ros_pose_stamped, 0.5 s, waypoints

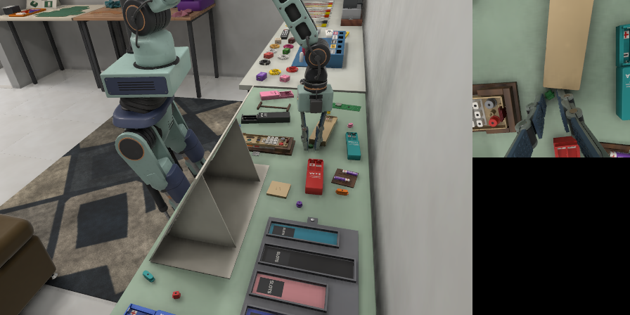R 530 -135 22, 1 0 -100, 100 3 1, 22. Base. Camera 430 -1047 588, -13 82 -56, 99 11 -6
pose: {position: {x: 0.5299, y: -0.1355, z: 0.0224}, orientation: {x: 0.697, y: 0.717, z: 0.001, w: 0.003}}
gripper: {position: 0.0216}
base: {forward: 0.0000, left: 0.0000, turn_left: 0.000}

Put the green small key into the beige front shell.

pose: {position: {x: 0.5299, y: -0.1354, z: 0.0229}, orientation: {x: 0.697, y: 0.717, z: 0.003, w: 0.003}}
gripper: {position: 0.0126}
